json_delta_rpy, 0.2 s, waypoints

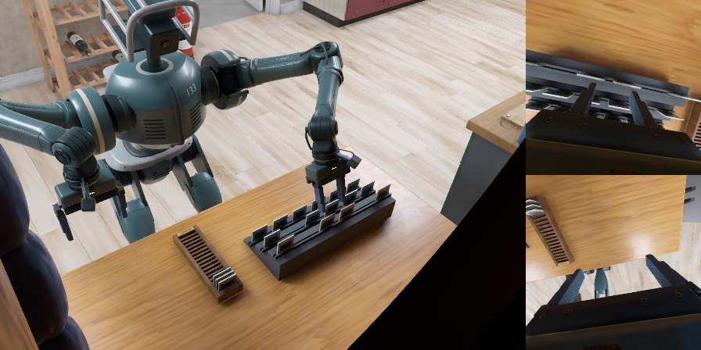R 394 -326 1006, 0 0 -100, 0 -100 0, 110. L 559 228 904, 35 0 -94, 0 -100 0, 59. Base. Camera 1162 -457 1772, -60 45 -66, 58 82 3

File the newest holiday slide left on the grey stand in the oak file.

{"right": {"position": {"x": 0.1, "y": 0.3, "z": -0.2}}, "left": {"position": {"x": 4.9, "y": 61.2, "z": 2.6}, "rotation": {"roll": 0.2, "pitch": 0.0, "yaw": 0.1}}, "base": {"forward": -0.2, "left": 0.2, "turn_left": 0.0}}
